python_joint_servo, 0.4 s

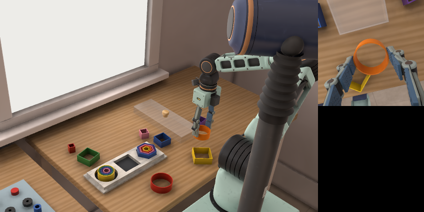R joints -89 -58 -105 110 -63 67 9, 387 -287 83, 0 0 -100, 0 -100 0, 66. Torso joints 385. Base. Camera -376 784 970, 58 -62 -52, -70 -71 7
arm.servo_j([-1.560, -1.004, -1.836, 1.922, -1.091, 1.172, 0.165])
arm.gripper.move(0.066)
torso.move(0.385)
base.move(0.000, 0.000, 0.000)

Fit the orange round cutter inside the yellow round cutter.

arm.servo_j([-1.706, -0.955, -1.811, 2.043, -1.075, 1.122, 0.414])
arm.gripper.move(0.064)
